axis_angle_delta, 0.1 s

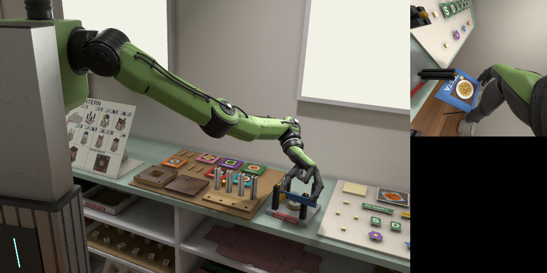R 183 -685 143, -68 27 -68, -42 -90 7, 81, tips 15 -2 125, 24 95 125, 6 93 126, -10 42 59. Base. Camera -830 -626 685, 91 20 -35, 22 -98 1

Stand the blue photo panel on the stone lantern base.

position: 1.7 -0.7 1.6; rotation: -0.35 -0.92 0.20 2.5; gripper: 6.7; thumb: 0.1 0.6 0.1; index: -0.1 -0.5 0.1; middle: 0.0 0.1 0.0; ring: 0.0 0.0 0.0
base: 0.0 0.0 0.0
